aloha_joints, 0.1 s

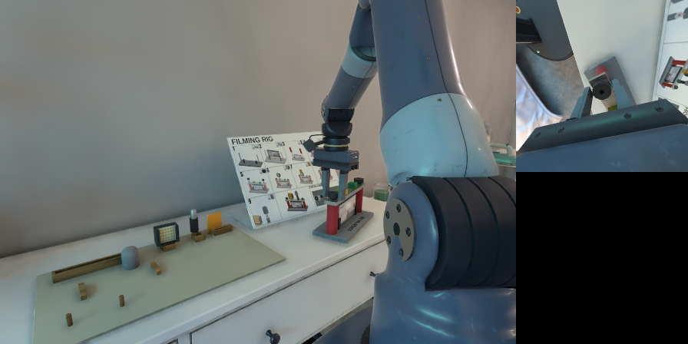R joints 36 35 85 0 60 -132, 433 -272 1041, 0 0 -100, 100 10 0, 39. Torso joints 585. Base. Camera -45 331 1263, 79 -58 -21, -59 -80 -1
[0.632, 0.605, 1.481, 0.002, 1.053, -2.301, 0.35, 0.585, 0.000, 0.000, 0.000]

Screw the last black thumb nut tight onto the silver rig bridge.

[0.628, 0.602, 1.484, -0.005, 1.047, -2.330, 0.35, 0.585, 0.000, 0.000, 0.000]
